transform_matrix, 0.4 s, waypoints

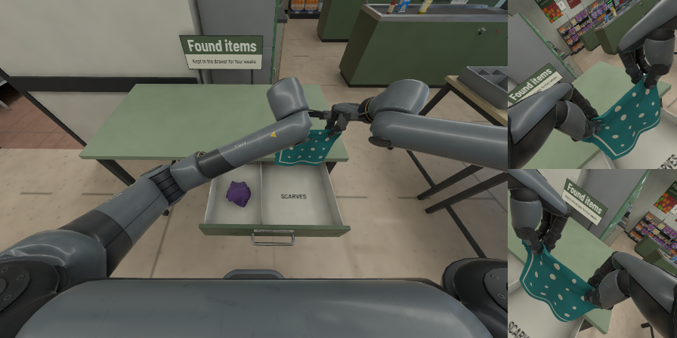R 561 -258 1062, 6 12 -99, 99 15 8, 0, tips 16 36 124, 24 50 125, 6 52 127, -13 48 121. L 564 -127 1067, 7 -12 -99, -98 18 -9, 0, tips 16 -36 124, 24 -50 125, 6 -49 126, -13 -48 121. Base. Head 0 54. Camera 123 0 1453, 58 0 -81, 0 -100 0
right matrix: -0.158 0.985 0.065 0.561 0.982 0.149 0.116 -0.258 0.105 0.082 -0.991 1.062; gripper: 0.000; thumb: 0.016 0.036 0.124; index: 0.024 0.050 0.125; middle: 0.006 0.052 0.127; ring: -0.013 0.048 0.121
left matrix: -0.190 -0.979 0.070 0.564 -0.977 0.181 -0.117 -0.127 0.102 -0.091 -0.991 1.067; gripper: 0.000; thumb: 0.016 -0.036 0.124; index: 0.024 -0.050 0.125; middle: 0.006 -0.049 0.126; ring: -0.013 -0.048 0.121
base: 0.000 0.000 0.000
head: 0.001 0.948

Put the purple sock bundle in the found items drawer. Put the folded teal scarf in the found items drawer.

right matrix: -0.158 0.986 0.061 0.557 0.982 0.151 0.115 -0.258 0.105 0.078 -0.991 0.916; thumb: 0.022 0.076 0.102; index: 0.022 0.026 0.112; middle: 0.006 0.036 0.118
left matrix: -0.190 -0.979 0.070 0.562 -0.977 0.182 -0.116 -0.126 0.101 -0.090 -0.991 0.921; thumb: 0.023 -0.075 0.103; index: 0.022 -0.026 0.112; middle: 0.006 -0.036 0.118
head: 0.003 0.948
